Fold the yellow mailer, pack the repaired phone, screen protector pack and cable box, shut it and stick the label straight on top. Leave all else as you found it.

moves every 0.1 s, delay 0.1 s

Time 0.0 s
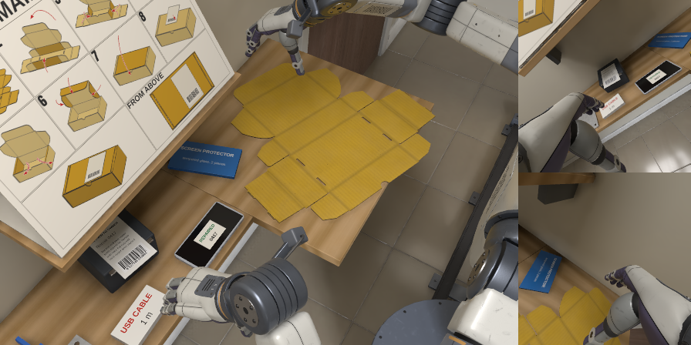C552 R507694472500600500414500552096t515488623i521606624m504606625r487607622l472604602e592682499 L482703340500600500586500448096t515512623i521394624m504394625r487393622l472396602e537706273

hold
R500498500 L500498500
R500493500e500493500 L500493500e500493500
R500485500e500485500 L500485500e500485500
R500477500e500478500 L500477500e500477500
R500472500e499474500 L500471500e499472499
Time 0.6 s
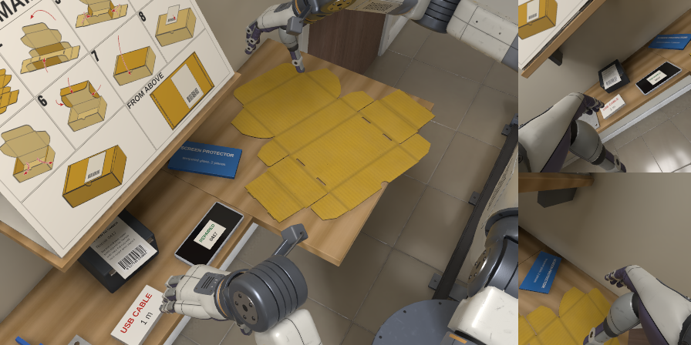C552 R507691472500600500414500552096t515488623i521606624m504606625r487607622l472604602e592679499 L482700340500600500586500448096t515512623i521394624m504394625r487393622l472396602e537703272

R500470500e499472500 L500470500e498471499
R500474500e500475500 L500475500e499475500
R500477500e500477500 L500477500e500478500
R500478500e500477500 L500477500e500477500
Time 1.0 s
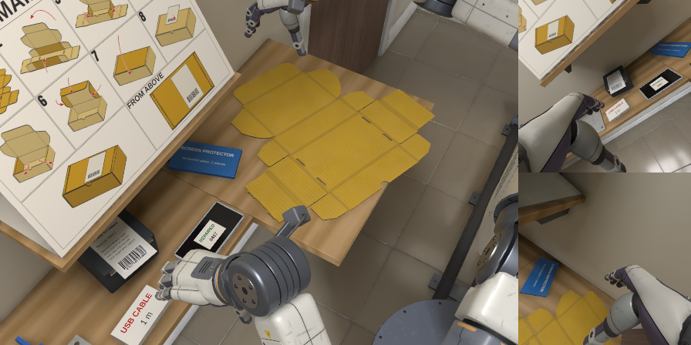C552 R507680472500600500414500552096t515488623i521606624m504606625r487607622l472604602e591669499 L482690340500600500586500448096t515512623i521394624m504394625r487393622l472396602e537693272

R500477500e500477500 L500477500e500477500
R501477500e500478500 L500478500e500478500
R500478500e500479500 L500479500e501479500
R500478500e500478500 L500478500e501478500
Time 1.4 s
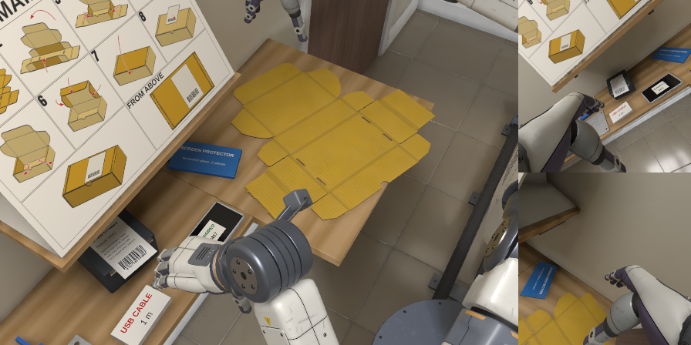C552 R507671472500600500414500552096t515488623i521606624m504606625r487607622l472604602e591660499 L482681340500600500586500448096t515512623i521394624m504394625r487393622l472396602e537684272

R500479500e501477500 L500478500e501478500
R500482500e501479501 L500481500e502481501
R500489500e501485501 L500488500e502488501
L500496500
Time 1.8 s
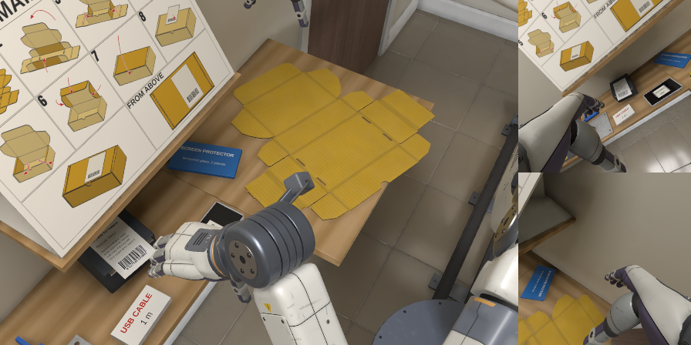C552 R507663472500600500414500552096t515488623i521606624m504606625r487607622l472604602e591652499 L482672340500600500586500448096t515512623i521394624m504394625r487393622l472396602e537675272

hold
hold
L500499500
hold
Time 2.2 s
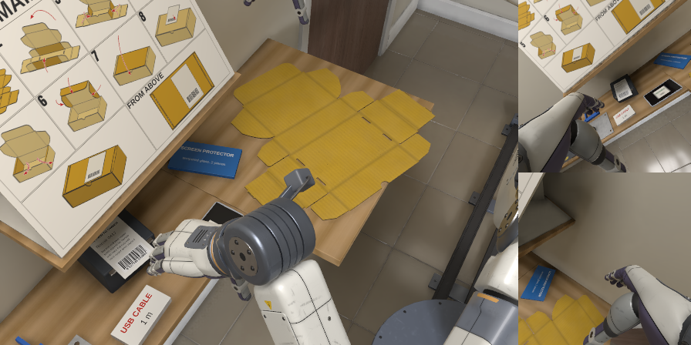C552 R507662472500600500414500552096t515488623i521606624m504606625r487607622l472604602e592650499 L482672340500600500586500448096t515512623i521394624m504394625r487393622l472396602e537674273

R501500499500499500500t500504501i500496501m500495500r500495500l500497502 L501500501500501500500t500496501i500504501m500505500r500505500l500503502
R508511493500493501500t500507502i500493502m500499500r500494500l500496502 L505511508501507501500t500493502i500507502m500501500r500506500l500504502
R516524486500486502500t500515503i500493502m500496500r500494500l500496502 L509523516502514501500t500486503i500507502m500504500r500506500l500504502
R523534482500481502500t500506500i500495500m500495500r500495500l500497501 L513532521502519501500t500494500i500505500m500505500r500505500l500503501
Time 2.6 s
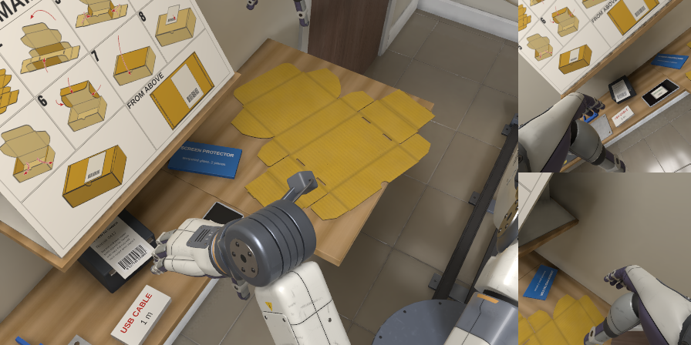C552 R508665470499600500412499547095t515493624i521601626m504604625r488602622l472601604e593651500 L483674342499600501583501444095t515507624i521399626m504396625r488398622l472399604e538675273

R525535481500479502500m500495500r500495500l500495502 L514533523502520501500m500505500r500505500l500505502
R525535481500479502500t500499499i500498499m500495500r500495500 L514533523502520501500t500501499i500502499m500505500r500505500
R523535480499479502500i500498500m500495500 L513533522503520501500t500499500i500502500m500505500
R523535480499479502500t500512501i500495501m500497500 L513533522503521502500t500487501i500506501
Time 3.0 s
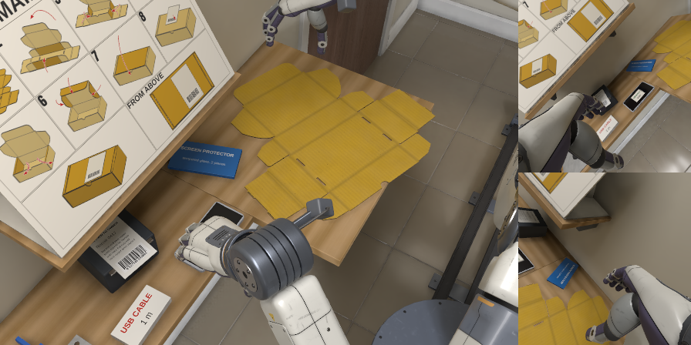C552 R518678463496600500402496521084t515498624i521596625m504598625r488596622l472596606e603661504 L488687350499600504565504424084t515502624i521404625m504402625r488404622l472404606e543686276

R523536480499479502500t500501500i500498500m500497500 L513534522503521502500t500499500i500502500
R524535481500479503500t500509500i500496500m500498500 L513533522502520502500t500492500i500504500m500502500
R524536481499479503500t500495499i500501499m500499500l501498501 L513534522502520501500t500506499i500498499m500501500
R524535481499479502500e529513504 L513533523503520501500
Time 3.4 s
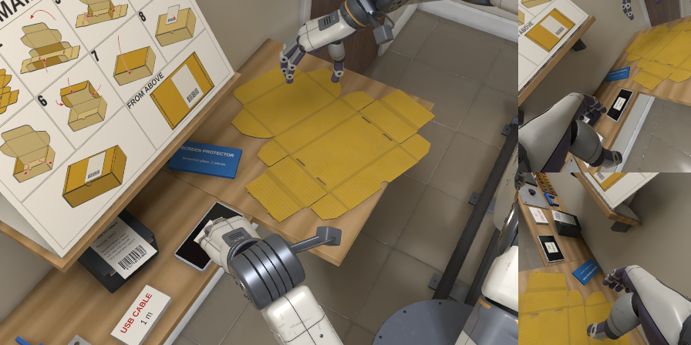C552 R526692455493600498400493493073t515505625i521592626m504594625r488595622l472595606e614670507 L493700359498600507542508409073t515495625i521408626m504406625r488405622l472405606e548693278

R523535480499480502500 L513533522503520501500
R523535480500480502500t500497500 L513533522503521501500
R523536480500479503500i500501500 L512532521502520501500
R524535481500479503500 L509522516502514501500
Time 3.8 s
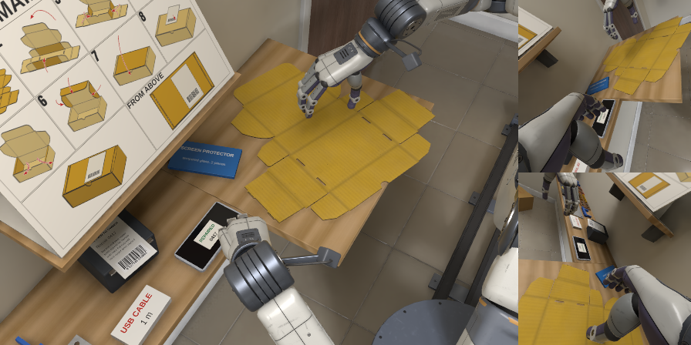C552 R535705448491600496406490467079t515500624i521594625m504594625r488595622l473594607e625676508 L498712368499599511515511402079t515500624i521406625m504406625r488405622l472405606e550697281

R523534482499480502500 L504510507
R516523488499487501500
hold
R501502499500499500500
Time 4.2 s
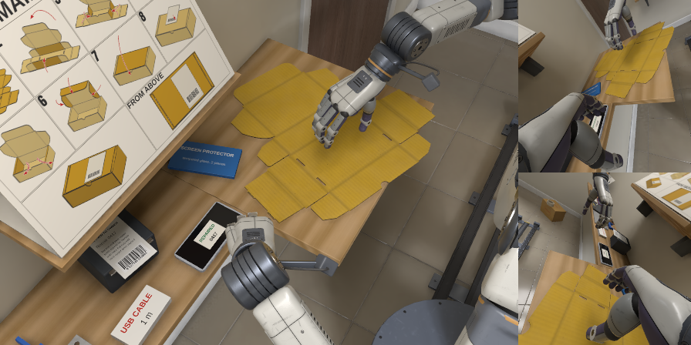C552 R543716441489599493416487447080t515499624i521594625m504594625r488595622l473594607e633679508 L500716371499599512506512401080t515500624i521406625m504406625r488405622l472405606e549699283

R499500500
hold
R500499500500500500500
R500500500e502514493
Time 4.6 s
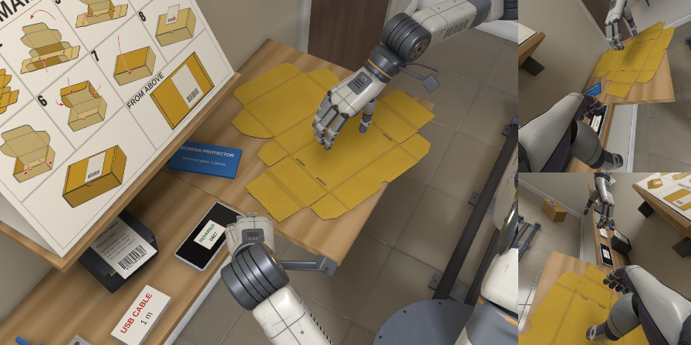C552 R543716441490599493417488446080t515499624i521594625m504594625r488595622l473594607e633679508 L500717371499599512507512401080t515500624i521406625m504406625r488405622l472405606e550699283

Re504526486
Re505533482
Re504531481
Re503531478
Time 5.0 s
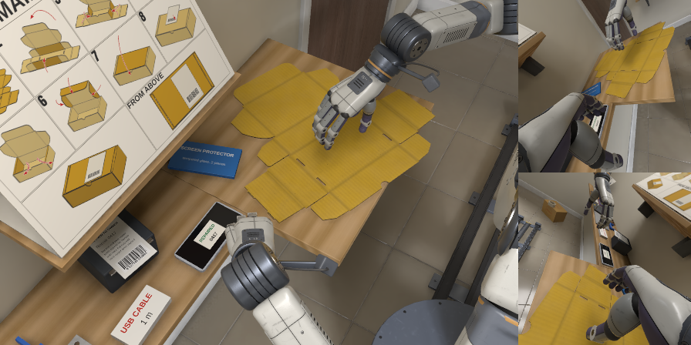C552 R543716441490599493417488446080t515499624i521594625m504594625r488595622l473594607e634687504 L500716371499599512507512401080t515500624i521406625m504406625r488405622l472405606e550699283

Re503530476
Re502521482
R500500500
hold
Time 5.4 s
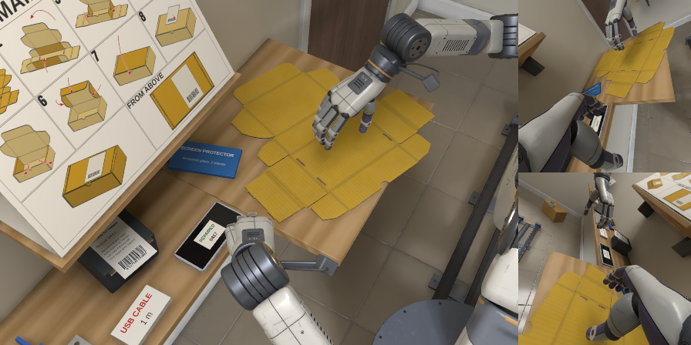C552 R543716441490599493417487446080t515499624i521594625m504594625r488595622l473594607e635698495 L500716371499599512507512401080t515500624i521406625m504406625r488405622l472405606e550699283

hold
B500498500
B500489500
B500476500
B500462500
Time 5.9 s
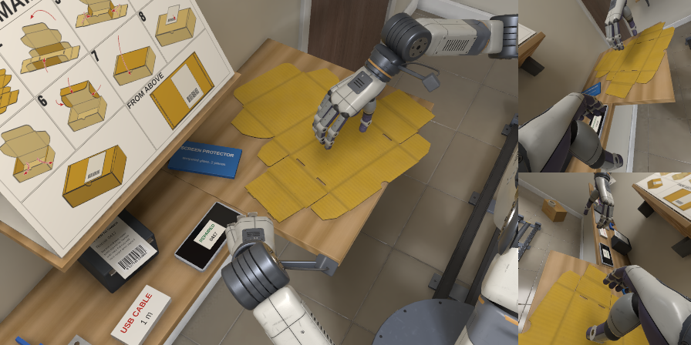C552 R543716442490599493417488446080t515499624i521594625m504594625r488595622l473594607e636698496 L500717371500599513507513401080t515500624i521406625m504406625r488405622l472405606e550699285

B500450499
B499442499
B499437499
B500435499
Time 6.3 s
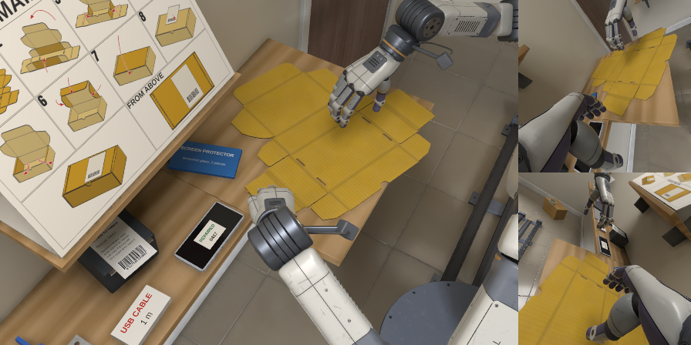C552 R553716459490599493416488446080t515499624i521594625m504594625r488595622l473594607e646698513 L511717388500599512506512401080t515500624i521406625m504406625r488405622l472405606e560699301

B500436499
B500440500
B500447500
B500455499
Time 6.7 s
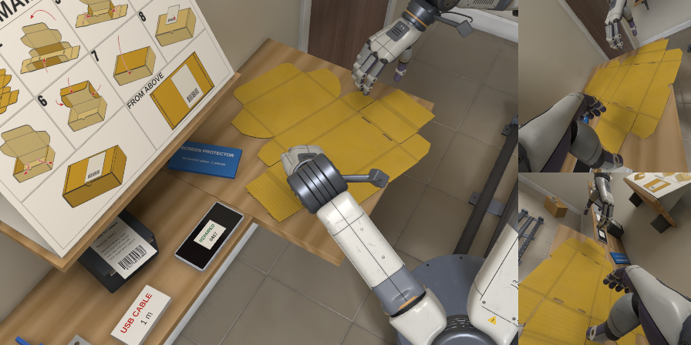C552 R568716482489599493416487447080t515499624i521594625m504594625r488595622l473594607e660698535 L525716412499599512506512401080t515500624i521406625m504406625r488405622l472405606e574699324

B500468499
B500481500
hold
hold
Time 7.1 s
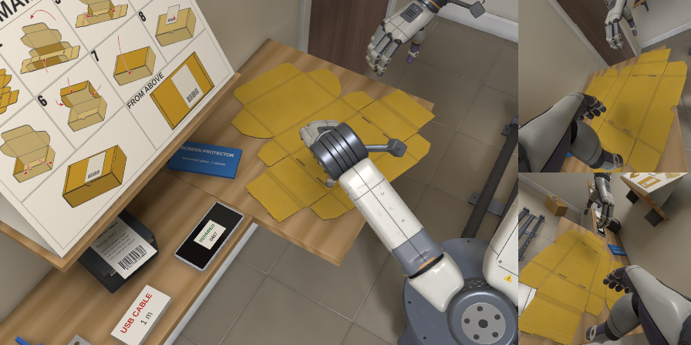C552 R576716495489599493416487447080t515499624i521594625m504594625r488595622l473594607e668698548 L533716425499599512506512401080t515500624i521406625m504406625r488405622l472405606e581699337

hold
hold
hold
R485514502 L491515500 B500500500
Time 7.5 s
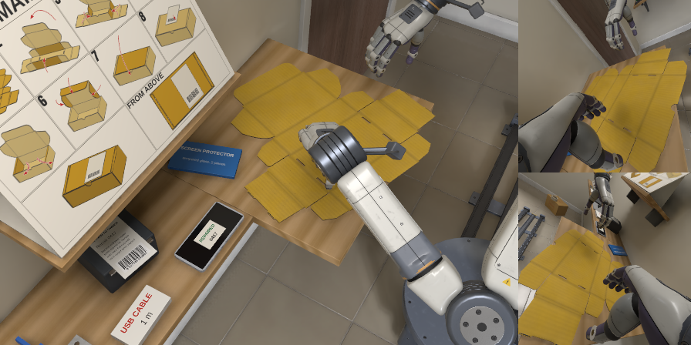C552 R575716494490599493416488447080t515499624i521594625m504594625r488595622l473594607e668698548 L532717423499599513506513401080t515500624i521406625m504406625r488405622l472405606e581699336

R468528501 L480531498
R459538499 L476541497
R463538500 L480540498
R477538501 L489536499
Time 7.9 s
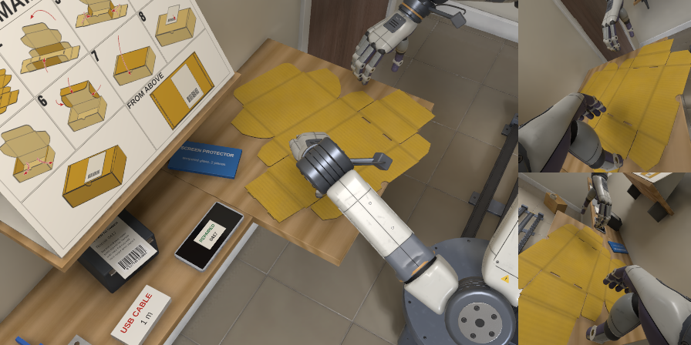C552 R566725494490599493416488446080t515499624i521594625m504594625r488595622l473594607e662701544 L526726423500599513506512401080t515500624i521406625m504406625r488405622l472405606e581701338

R491534501 L496530500
R499528500 L500524500
R500520499 L500518500
R499515500 L500515500
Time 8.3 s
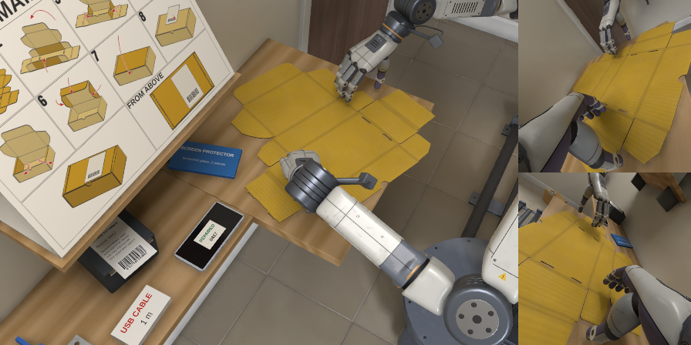C552 R560738495490599493416488447080t515499624i521594625m504594625r488595622l473594607e660705540 L524738423500599512506512401080t515500624i521406625m504406625r488405622l472405606e583704341

R500514500 L500514500
L501509500
L501508499
R500509501
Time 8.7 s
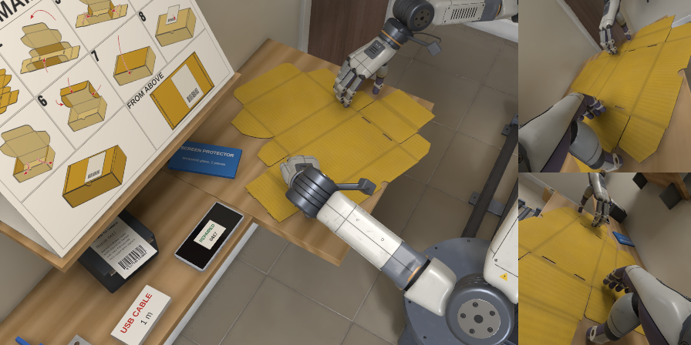C552 R560741495489599494416488447080t514500624i521594625m504594625r488595622l473594607e660705539 L524741423499599512506512401080t514501624i521406625m504406625r488405622l472405606e584705342

hold
hold
R500505493 L500505507
R499503487 L502502514
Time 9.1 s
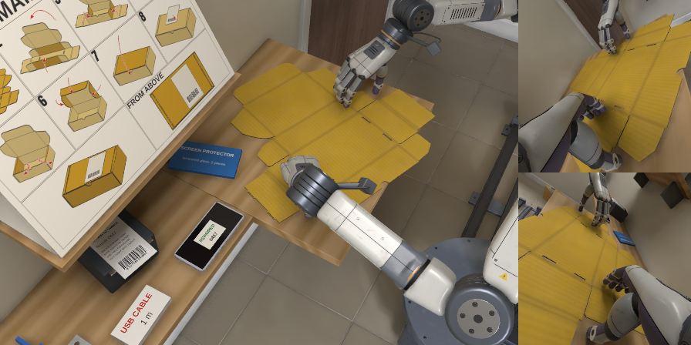C552 R560741495490599494416489447080t515500624i521594625m504594625r488595622l473594607e660705539 L524741423499599511506511401079t514500624i521406625m504406625r488405622l472405606e584705342

R500502492 L507502516t502500501
R502502504t504502500 L512501513
R505502515t505504501 L519501512t502495501
R506502520 L523501513t504494501e513508502
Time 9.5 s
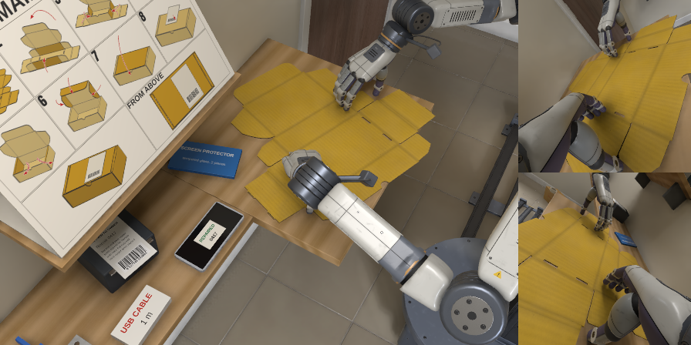C552 R560741493490599494416489446081t514498624i521594625m504594625r488595622l473594607e659706538 L525741427499599511506511401084t513505624i521406625m504406625r488405622l472405606e583706343

R506503524 L526502515t504494501e515508502
R505503526 L528502516t504494501e515508502
R506503528t498497500 L531502518e515507502
R507503529t497496499 L532502519e515508504
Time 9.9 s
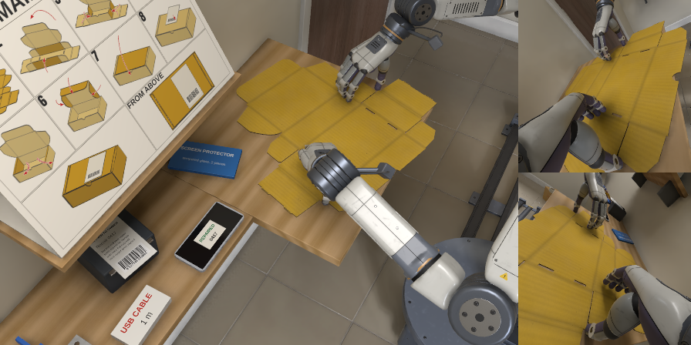C552 R562741500490599494416488447077t519502625i521594625m504594625r488595622l473594607e663704542 L535741432499599512506512401082t514502624i521406625m504406625r488405622l472405606e588708344

R507503529t496496499 L532502520t504495501e516509505
R507503528t495496499 L533502520t504495501e516510506
R505501526t498499500 L532502519e516510507
R505499524 L532502518
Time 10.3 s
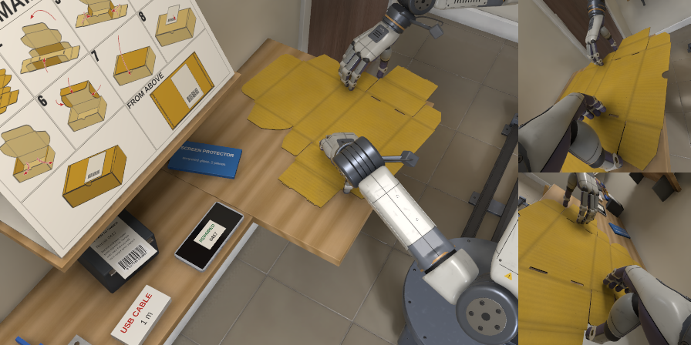C552 R564742511490599493416488447081t515499624i521594625m504594625r488595622l473594607e668701546 L546741439499599512506512401080t514501625i521406625m504406625r488405622l472405606e593712346

R504499522t501501500 L528502517t504496500
R504500520 L526502516
R503500517t501501500 L523502514t504497500
R503500515 L520502510
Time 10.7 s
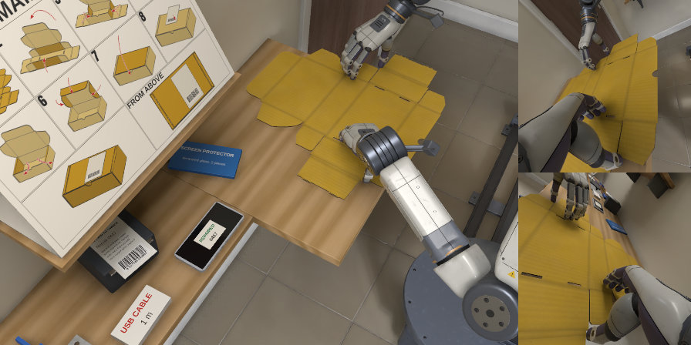C552 R566742520490599493416488447081t514499624i521594625m504594625r488595622l473594607e671698548 L557741446499599512506512401079t515500624i521406625m504406625r488405622l472405606e597715349

R501497515 L514498500
R498492516 L509494490
R497484512 L504485489t501500500
R499478508499500501500 L502480496500501501500t498507500i500496500m500495500r500496500l500496499
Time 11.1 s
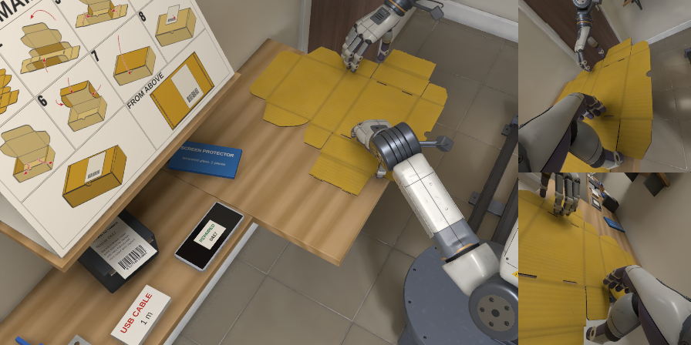C552 R566741526490599493416488447080t515499624i521594625m504594625r488595622l473594607e671696550 L563740447499599512506512401077t518497625i521406625m504406625r488405622l472405606e601715348

R506480518496498505500 L504484510500506504500t497513499i500493500m500490500r500492500l500492497
R512488534493495510500 L509495521499512507500m500490500r500492500e488506517
R516493546490494513500 L513502528499516509500r500494500
R516496547490494514500 L513504529499517510500i500497500
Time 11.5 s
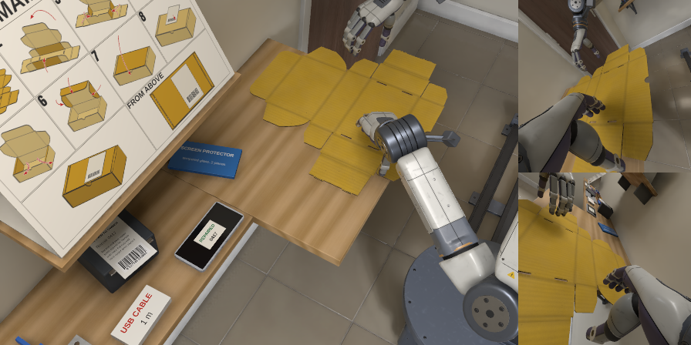C552 R568734533484598489419480445080t515499624i521594625m504594625r488595622l473594607e675693552 L564735449496599512498512401095t516509624i521399625m504398625r487398622l472398604e597715349

R513508544491495512500 L512504528500516510500i500497500
R508523539494496509500 L512504528500516509500
R501537530496498505500 L512504528500516509500
R497545523 L513503528499517510500
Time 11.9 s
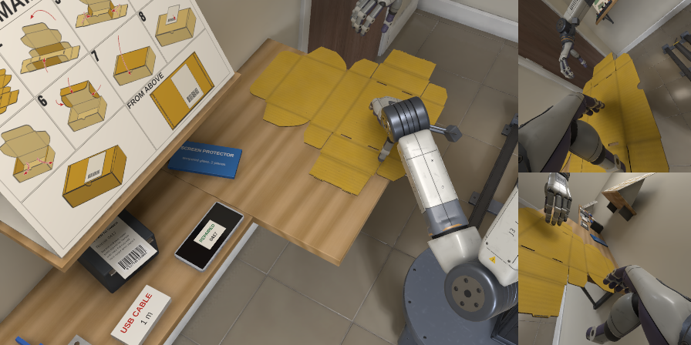C552 R573736549470592476428461443080t515499624i521594625m504594625r488595622l473594607e678695551 L569737460485598513475509404096t515510624i521397625m504396625r487395622l472398604e592717358

R496550519 L513504527499517510500
R496550518 L512503526500516509500
R495550519 L508503517500510506500
R495547517
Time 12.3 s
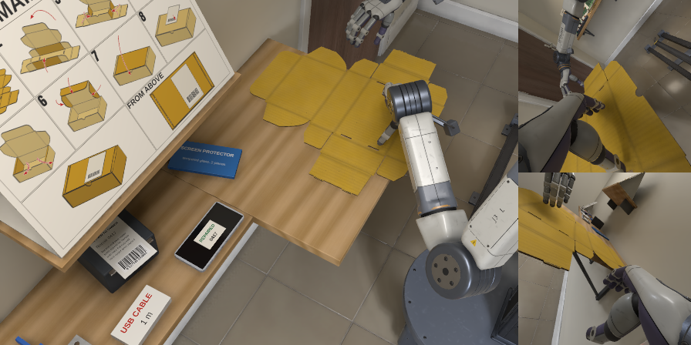C552 R571754558468591473429458443080t515499624i521594625m504594625r488595622l473594607e668700546 L573738470476596516454503411096t515510624i521397625m504396625r487395622l472398604e586719367

R497532511
hold
hold
hold
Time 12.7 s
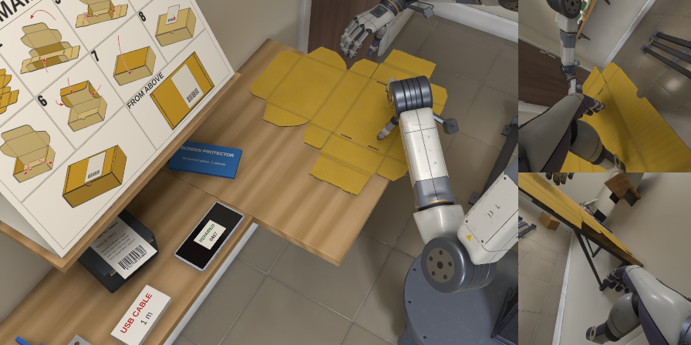C552 R570767562468591473429458443080t515499624i521594625m504594625r488595622l473594607e655700543 L574738472474595517450502413096t515510624i521397625m504396625r487395622l472398604e586719369

hold
hold
hold
Rt517510502i501508498m500504500r500501500 L500500500
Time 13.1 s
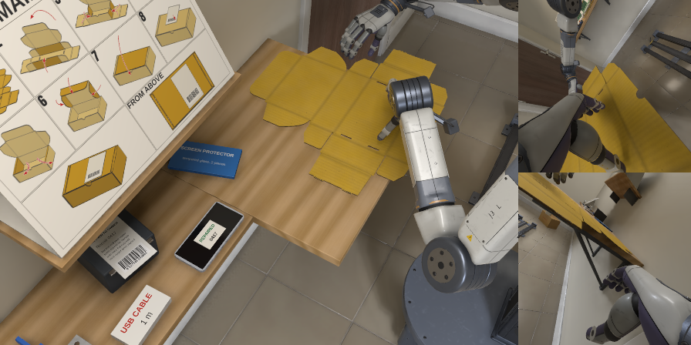C552 R570766562468591474429459443080t515499624i521594625m504594625r488595622l473594607e656700543 L574738472474595517450503413096t515510624i521397625m504396625r487395622l472398604e586719369

Rt544532496i502522493m500515499r499510499l499503499
Rt556559479i504535484m500535494r498520496l496509496
Rt540578460i504537478m500545485r496539485l491521487
Rt499578453i503524483m500538483r496535482l489525481
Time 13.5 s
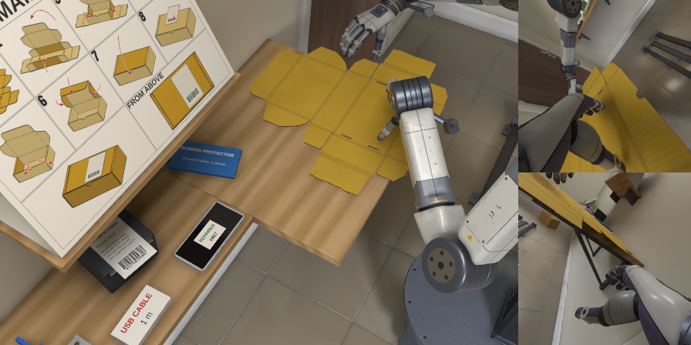C552 R570766562468591474429459443072t556526622i523615619m504610625r487604621l472597606e656700543 L574738472474595517450503413096t515510624i521397625m504396625r487395622l472398604e586719369

Rt485551466i502512490r497523486l492518485
Rt482524484i501506493m500512489r499510491
Rt492508494i501505494r499507492l499502497
R498500499t495503498l499502497 L500501500
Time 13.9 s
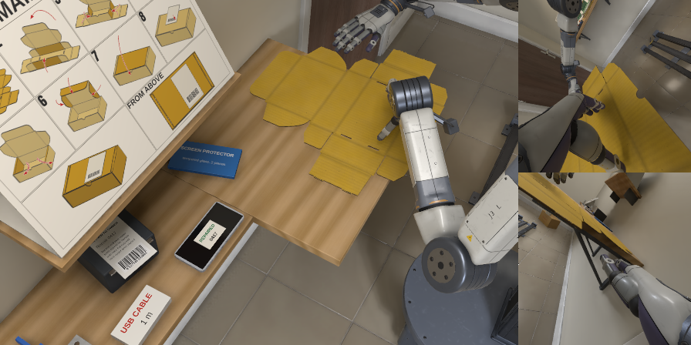C552 R570766562468591474429459443028t560601575i526640601m504649607r483639603l461621588e656700543 L574738472474595517450503413096t515510624i521397625m504396625r487395622l472398604e586719369

R490500493t497502499i500502498 L498506500500499500500e505502500
R481500485500499500500t498500501 L497512501
R475500480r500501500 L498513501500499500500
R474499479500499500500 L499511500500499500500
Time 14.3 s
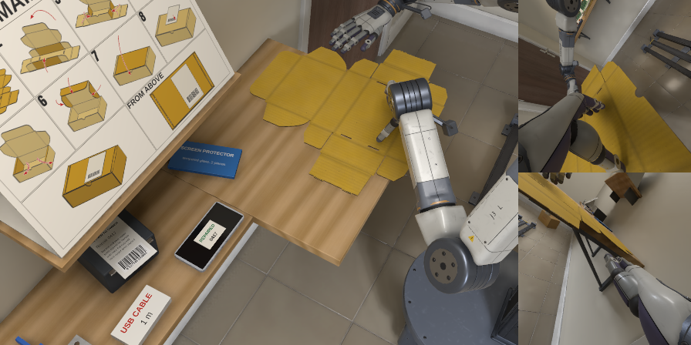C552 R567766560468591474429459443029t556604573i527644596m504653602r482644597l460623585e654701542 L574740473474595517451502413096t515510624i521397625m504396625r487395622l472398604e587719369

R475496480 L500509500
R477490481500499501500 L500509500
R483479485498497502500e499497502 L499509499
R490469490497495503500 L499509499i501498499
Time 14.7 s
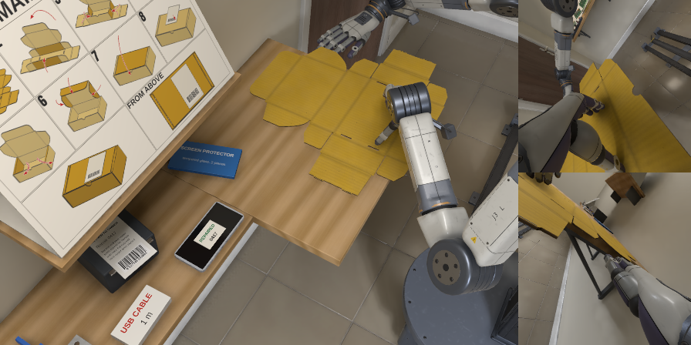C552 R557765552468591474430459442030t555604574i527644597m504653602r482645597l460623585e649701539 L574742473474595517452503412096t514511623i520397625m504396625r487395622l472398604e588719369

R496462493497492503500 Lt502497501i501500500m500501500
R499460493497490503500 Lt502493502i501503501m500502500
R504459494498488501500 Lt502488503i501504501m500503500
R510460494500488500500
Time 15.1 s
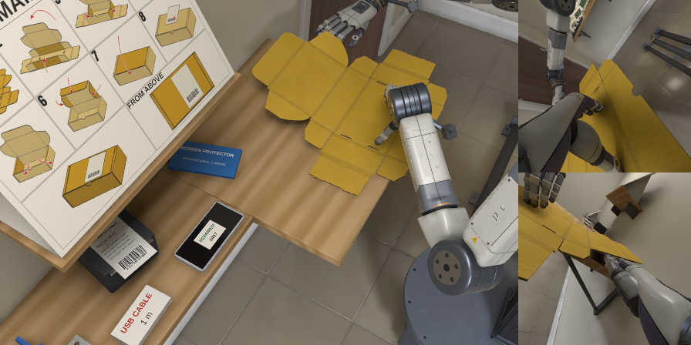C552 R555751548468589468437454437029t555604574i526642599m504653602r482645597l460623585e650699542 L574743473474595518452503412096t513512623i519398625m504396625r487395622l472398604e588720369

R517463492501489499500i501502497 Li502503501
R522468489500491499500 Lt502491503i502501501
R527473486500493499500i503504495e531495512 Lt502493502i502500500m500499500
R531477484500495499500i503503496 Lt502495502i502500500
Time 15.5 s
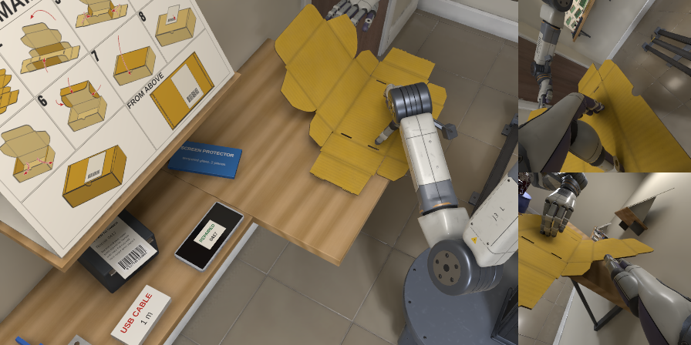C552 R561737545473590465446456428028t555604574i525641599m504653602r482645597l460623585e656696547 L574742473473595517452503412096t513511623i519398625m504398625r487395622l472398604e588720369

R535484481500497499500i503504495 Li502500500
R536489479i503503497 Lt502497501m500499500
R537495479501499499500i503503496 Li502500500
R534498481 Lt502498501m500499500
